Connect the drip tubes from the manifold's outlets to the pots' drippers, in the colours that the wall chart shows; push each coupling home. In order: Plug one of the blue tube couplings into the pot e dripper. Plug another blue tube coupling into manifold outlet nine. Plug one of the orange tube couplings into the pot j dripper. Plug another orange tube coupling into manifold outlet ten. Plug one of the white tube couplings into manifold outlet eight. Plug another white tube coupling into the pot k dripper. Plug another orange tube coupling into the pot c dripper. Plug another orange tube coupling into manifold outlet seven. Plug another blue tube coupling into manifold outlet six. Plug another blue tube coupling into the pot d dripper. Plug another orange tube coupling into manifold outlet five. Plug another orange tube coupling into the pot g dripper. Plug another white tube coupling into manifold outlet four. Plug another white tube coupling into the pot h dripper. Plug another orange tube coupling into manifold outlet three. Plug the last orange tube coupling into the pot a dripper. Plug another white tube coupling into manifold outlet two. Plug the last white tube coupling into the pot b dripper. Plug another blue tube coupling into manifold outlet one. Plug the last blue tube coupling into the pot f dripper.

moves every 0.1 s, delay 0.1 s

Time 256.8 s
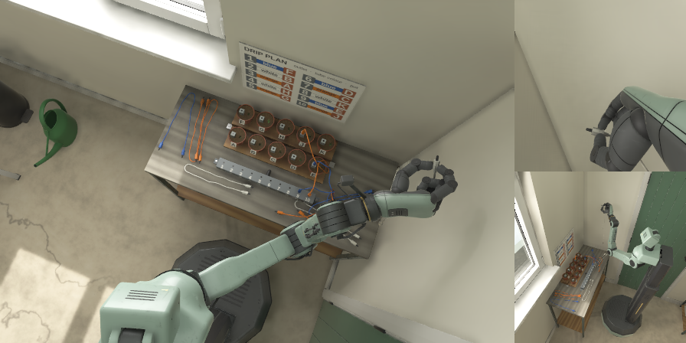C576 R601700305565508575569453445001t521541629i525567631m508554576r486552568e532799271

hold
hold
hold
hold
hold
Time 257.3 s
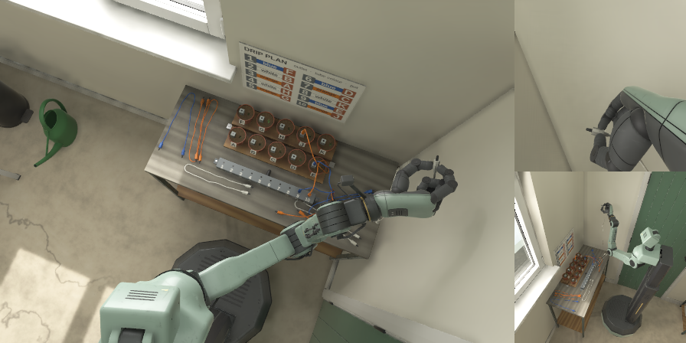C576 R601700305565508575569453445001t521541629i525567631m508554576r486552568e532799271

hold
hold
hold
hold
hold
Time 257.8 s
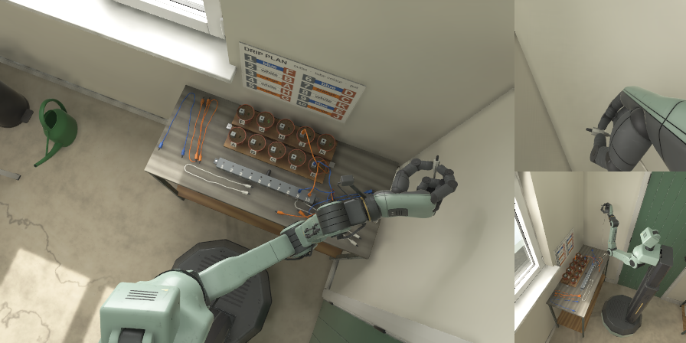C576 R601700305565508575569453445001t521541629i525567631m508554576r486552568e532799271

hold
hold
hold
hold
hold
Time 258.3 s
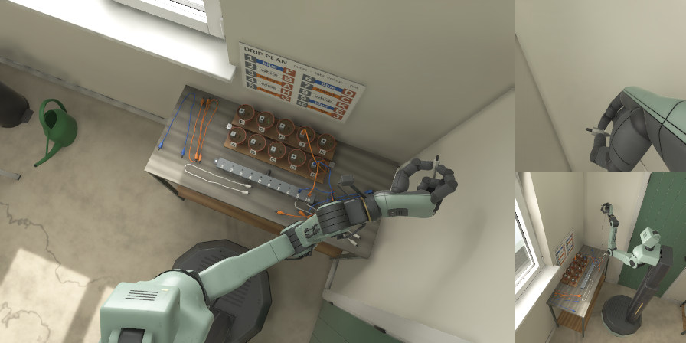C576 R601700305565508575569453445001t521541629i525567631m508554576r486552568e532799271

hold
hold
hold
hold
hold
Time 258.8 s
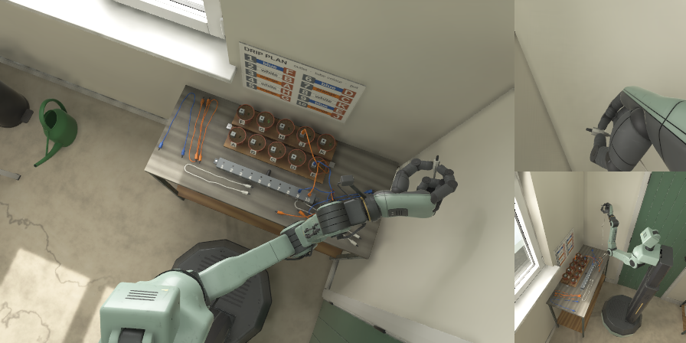C576 R601700305565508575569453445001t521541629i525567631m508554576r486552568e532799271

hold
hold
hold
hold
hold
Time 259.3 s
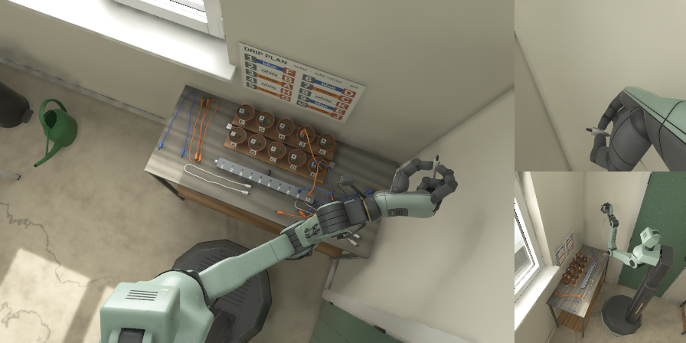C576 R601700305565508575569453445001t521541629i525567631m508554576r486552568e532799271

hold
hold
hold
hold
hold
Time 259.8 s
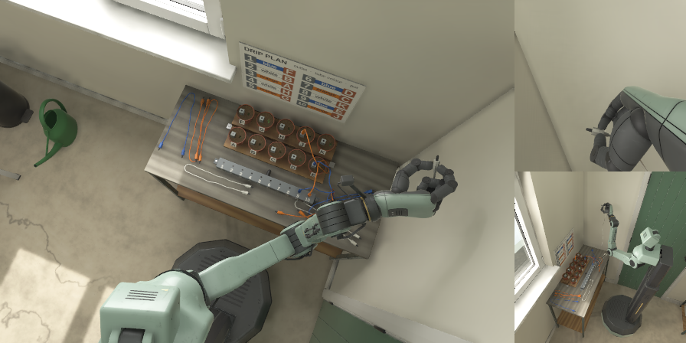C576 R601700305565508575569453445001t521541629i525567631m508554576r486552568e532799271

hold
hold
hold
hold
hold
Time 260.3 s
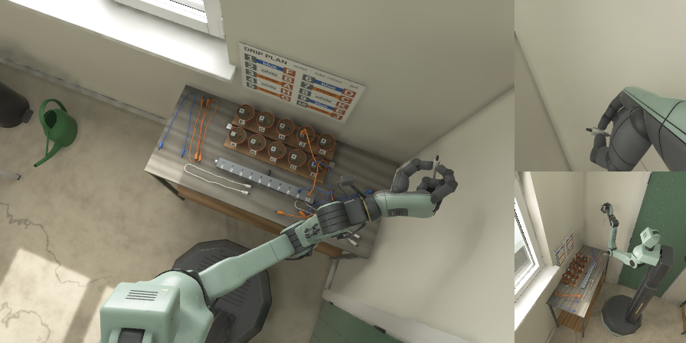C576 R601700305565508575569453445001t521541629i525567631m508554576r486552568e532799271

hold
hold
hold
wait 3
R501486507497499498500
R502473514493499497500
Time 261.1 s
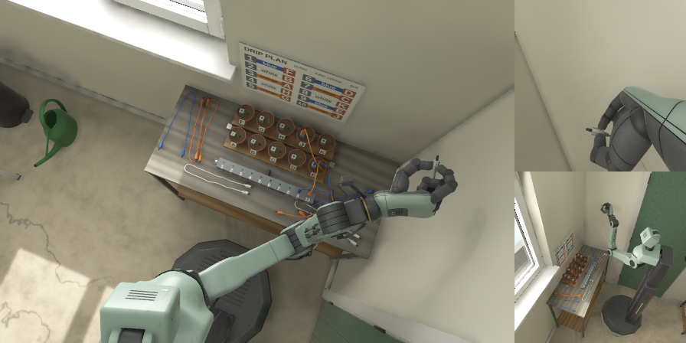C576 R601700306565508575569452446001t521541629i525567631m508554576r486552568e532799271

R502468519491498496500t500506497
R502470523491497496500i501495498
R503478526490497496500i501494497
R504490528490497495500t501507497i501493497
R505504531491497496500t501508496i501492496
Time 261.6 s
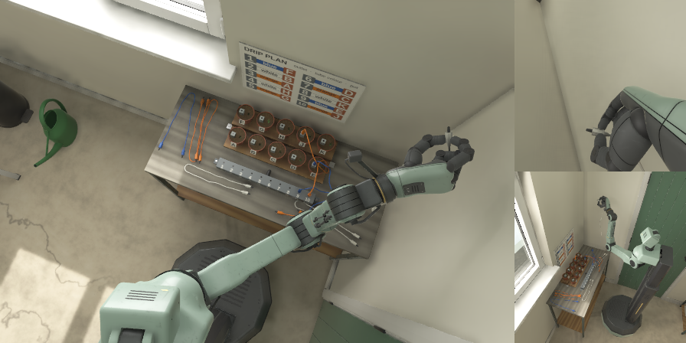C576 R603686320562518576567437460001t521541629i525567631m508554576r486552568e536783278

R506516534492497497500t502509496i502492496
R506525536493498497500t501508496
R505530537494498497500t502509496
R504534537495498497500t501506497i500495497r500500499
R502536535495498498500t501505498i500496498
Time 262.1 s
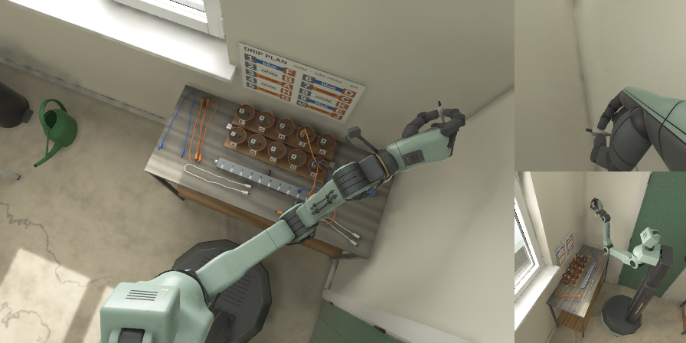C576 R606698337560525576565429472000t521541629i525567631m508554576r486552568e531788283

R500537531495498498500
R498538528494498497500
R496539523494498497500r500500501
R494541519494498497500
R491542515493499497500
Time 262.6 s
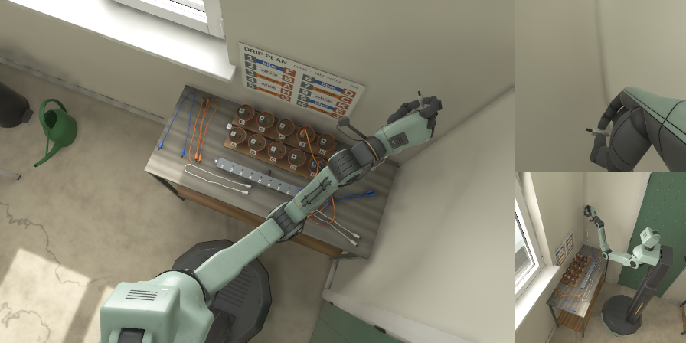C576 R605719353559530575562424482001t521541629i525567631m508554576r486552567e522801286

R488542511492500497500
R486540506492500496500
R485539502492500496500
R482536497491501496500i501495497
R479533492491502496500
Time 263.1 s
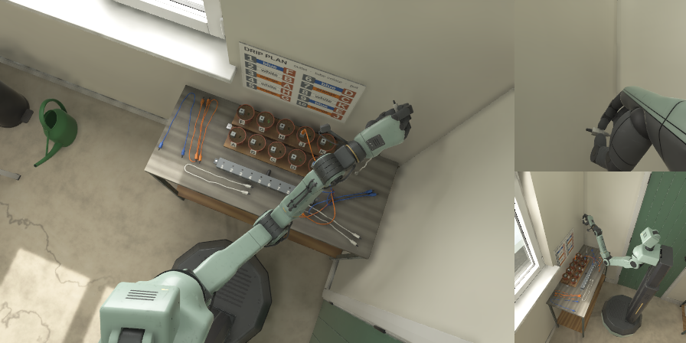C576 R598742357562537570556417494001t521541629i525567631m508554576r486552568e511816282

R476530487491502497500
R473528482491502497500t501507497i501494497
R471527478491502497500i501493496
R471526476491503497500t501509496i501492496
R470526475490503497500i502491496
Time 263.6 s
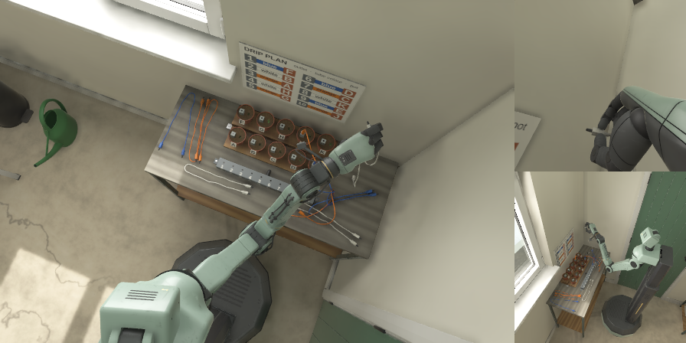C576 R583759347568543560550413506001t521541629i525567631m508554576r486552568e498831274

R469527474489503497500t502510495i502490495
R468529474488503497500
R469531474488503497500i501491495
R470534476486503498500
R471536478485503497500
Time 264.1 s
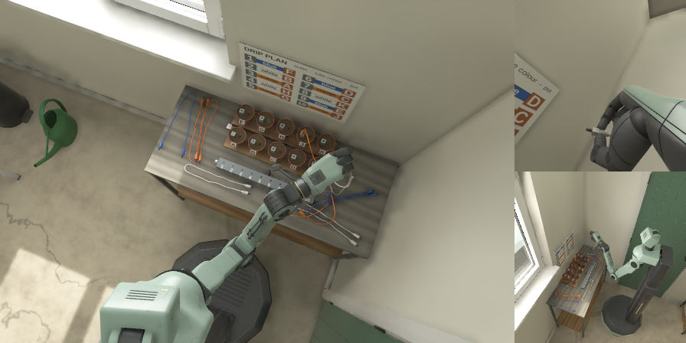C576 R566775332574549546545413521000t521541628i525567631m508554576r486552568e481843261

R472538480484502497500
R474540484483502497500
R477541487482502497500
R479542491482501497500
R481541494482500497500
